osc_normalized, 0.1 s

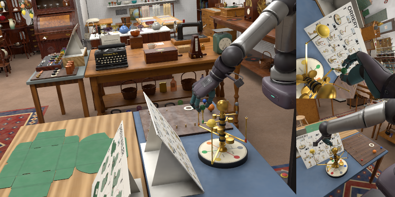R 540 299 239, 0 -41 -91, 96 25 -11, 24, tips 15 27 124, 24 66 126, 7 66 125, -10 41 62, -22 40 57. Base. Camera 773 1422 736, -1 -93 -36, -99 5 -9

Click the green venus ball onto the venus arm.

[-0.001, -0.004, -0.001, 0.090, -0.007, 0.006, 0.50, 0.000, 0.000, 0.000, 0.000, 0.000, 0.000, 0.000, 0.000, 0.000, 0.000, 0.000, 0.000, 0.000, 0.000, 0.000, 0.000, 0.000, 0.000]
